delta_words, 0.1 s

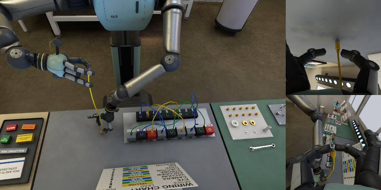R -172 501 457, 96 26 9, 17 -33 -93, 6, tips 0 -14 128, 23 77 145, 0 9 130, -23 84 143. L -200 1001 430, -38 84 -38, 71 0 -70, 32, tips 0 26 129, 23 -103 129, 0 -24 131, -23 -102 130. Base. Camera 1049, 4 83 56, 100 -5 0

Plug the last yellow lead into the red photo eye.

R right 0 close 6t500515491i500500500m500475481r500504497 L right 2 down 18 near 12 tipnear 4 tipleft 5 open 1t500500500i500500500m500500500r500499499 B500500500
